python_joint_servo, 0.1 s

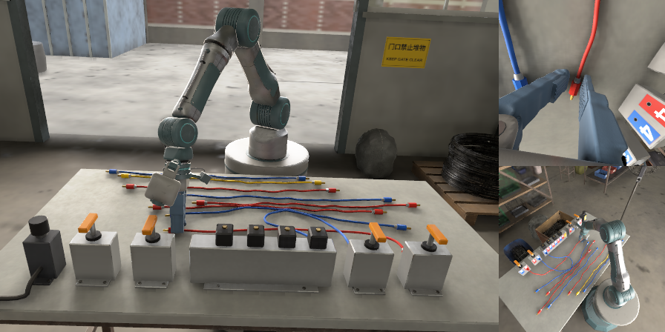R joints 28 35 100 15 32 48, 591 -265 820, 27 1 -96, 96 4 27, 22. Torso joints 62. Base. Camera 1417 -108 1369, -91 2 -40, 1 100 4
arm.servo_j([0.496, 0.610, 1.746, 0.260, 0.560, 0.830])
arm.gripper.move(0.022)
torso.move(0.062)
base.move(0.000, 0.000, 0.000)

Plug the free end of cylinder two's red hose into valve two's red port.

arm.servo_j([0.494, 0.632, 1.740, 0.266, 0.542, 0.825])
base.move(0.000, 0.000, -0.001)
